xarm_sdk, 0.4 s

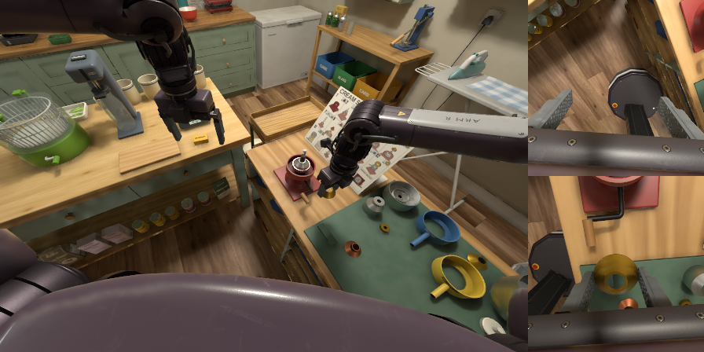R 470 -173 171, -1 0 -100, 57 -82 0, 55. L 461 222 373, 0 0 -100, 0 -100 0, 110. Base. Camera 129 9 691, 58 7 -81, 12 -99 0
right.set_servo_cartesian([469.8, -172.8, 171.3, -179.9, 0.3, 34.6])
right.set_gripper_position(429)
left.set_servo_cartesian([461.5, 221.9, 373.5, -179.9, 0.1, 0.0])
left.set_gripper_position(850)
base.move(0.0, 0.0, 0.0)

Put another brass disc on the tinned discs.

right.set_servo_cartesian([553.9, -126.0, 211.7, -179.9, 0.0, 34.6])
right.set_gripper_position(353)
left.set_servo_cartesian([461.6, 221.9, 373.6, -180.0, 0.1, 0.0])
